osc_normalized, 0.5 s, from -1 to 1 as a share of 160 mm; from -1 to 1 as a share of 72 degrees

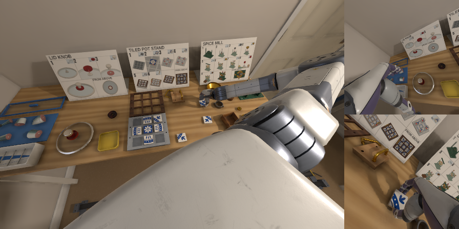R 403 -520 22, 0 0 -100, 93 -36 0, 48, tips 15 15 124, 23 78 125, 6 78 125, -10 40 62, -21 40 56. L 522 275 448, 0 0 -100, -100 0 0, 96, tips 15 12 123, 21 -106 124, 4 -106 125, -13 -107 122, -28 -104 102. Base. Head -35 57. Camera 107 -40 661, 44 -31 -84, -57 -82 0

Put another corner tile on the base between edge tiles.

[0.118, 0.448, 0.240, 0.004, 0.005, 0.182, 0.32, -0.004, 0.006, -0.006, 0.000, 0.000, 0.000, 0.000, 0.000, 0.000, 0.001, 0.002, -0.018, -0.003, 0.003, -0.009, 0.000, 0.000, 0.000, 0.000, 0.000, 0.000, -1.00, 0.000, 0.000, 0.000, 0.000, 0.000, 0.000, 0.000, 0.000, 0.000, 0.000, 0.000, 0.000, 0.000, 0.000, 0.000, 0.000, 0.000, 0.000, 0.000, 0.000]
